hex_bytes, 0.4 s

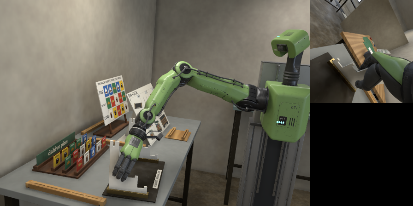R -81 472 861, -38 92 -11, -3 -13 -99, 25, tips 16 26 124, 22 66 126, 4 67 125, -13 67 122. Base. Camera 552, 2 23 97, 100 -7 0

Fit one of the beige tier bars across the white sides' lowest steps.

7B67EC7587C793682EC0E800800800800800800800800800800800800800800800
